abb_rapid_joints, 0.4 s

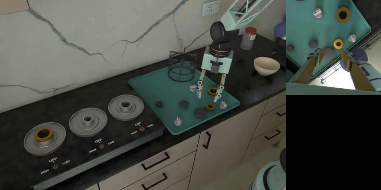R joints 3 14 133 3 33 45, 529 -14 960, 0 3 -100, -76 -65 -2, 63. Torso joints 21. Camera -103 714 1737, 66 -37 -65, -50 -87 -1
MoveAbsJ [2.6,14.3,132.6,2.8,32.9,44.7], vmax, fine, tool0;
g_MoveTo 63.1;
Set_torso [20.8];

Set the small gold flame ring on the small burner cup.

MoveAbsJ [4.9,17.4,134.7,-0.2,27.9,45.4], vmax, fine, tool0;
